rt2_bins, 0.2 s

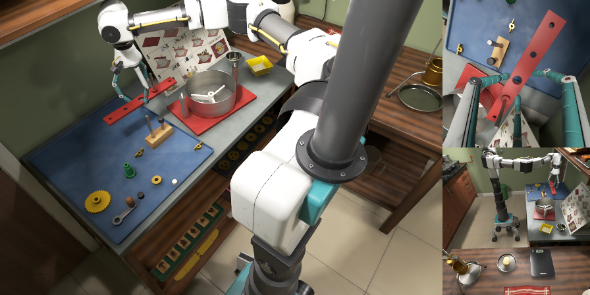R 676 -160 984, -4 1 -100, 100 -8 -4, 62, tips 0 -22 203, 37 26 200, -37 26 199. Base. Camera -73 263 1677, 43 -47 -78, -77 -63 -5

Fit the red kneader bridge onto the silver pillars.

0 113 94 134 128 128 125 186 128 128 128 128 128 128 128 128 128 128 128 128
